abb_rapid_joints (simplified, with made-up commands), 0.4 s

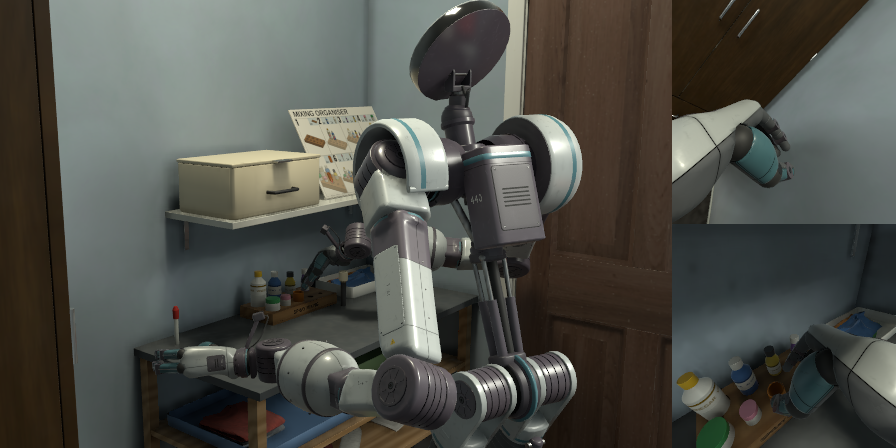R joints 62 28 -64 103 9 -65 110, 766 51 96, 30 56 -77, 89 -47 1, 28, tips 21 24 153, 22 92 154, 8 55 93. L joints -28 15 22 126 -62 -52 172, 332 614 98, 91 38 -18, 37 -93 -9, 22, tips 21 -37 154, 30 -80 155, 6 -79 155. Torso joints 511. Base. Camera -1296 1068 718, 86 -47 -19, -48 -88 0
T_ROB_R: MoveAbsJ [62.3,28.4,-64.1,102.7,9.0,-64.9,110.5], v10, fine, tool0;
T_ROB_R: g_MoveTo 28.3;
T_ROB_R: Set_thumb [21.3,24.5,153.2];
T_ROB_R: Set_index [22.1,91.5,154.4];
T_ROB_R: Set_middle [8.1,54.8,92.9];
T_ROB_L: MoveAbsJ [-27.5,15.0,21.8,126.3,-61.6,-51.5,172.4], v10, fine, tool0;
T_ROB_L: g_MoveTo 22.1;
T_ROB_L: Set_thumb [21.5,-36.8,153.6];
T_ROB_L: Set_index [29.7,-79.6,154.8];
T_ROB_L: Set_middle [5.7,-78.9,154.9];
Set_torso [510.8];
Set_base [0.0,0.0,0.0];

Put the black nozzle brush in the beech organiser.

T_ROB_R: MoveAbsJ [53.3,23.2,-51.8,102.8,6.0,-66.2,99.4], v150, fine, tool0;
T_ROB_R: g_MoveTo 28.0;
T_ROB_R: Set_thumb [21.1,25.0,153.2];
T_ROB_R: Set_index [21.9,91.8,154.2];
T_ROB_R: Set_middle [8.0,54.8,93.1];
T_ROB_L: MoveAbsJ [-27.5,15.1,21.8,126.3,-61.6,-51.6,172.4], v10, fine, tool0;
T_ROB_L: g_MoveTo 22.2;
T_ROB_L: Set_thumb [21.5,-36.7,153.7];
T_ROB_L: Set_index [29.7,-79.4,154.9];
T_ROB_L: Set_middle [5.7,-78.1,154.6];
Set_base [-0.1,0.0,0.0];
